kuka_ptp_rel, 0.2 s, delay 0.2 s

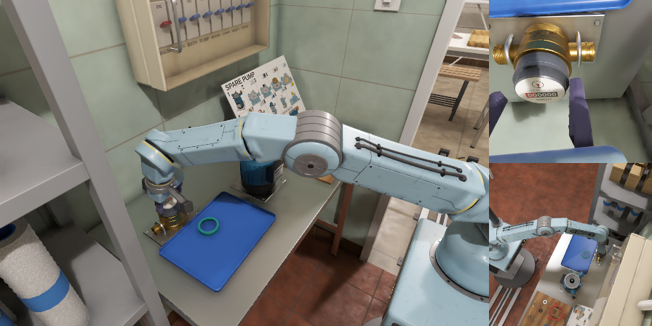R joints -31 66 -15 43 -8 70 -10, 736 315 94, 22 4 -97, -21 98 -1, 72. Torso joints 501. Camera 225 606 625, 50 -64 -59, -80 -60 -3

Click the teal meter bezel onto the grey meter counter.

PTP_REL {A1 -0.32, A2 -5.28, A3 1.65, A4 11.81, A5 1.64, A6 -7.71, A7 -1.40}
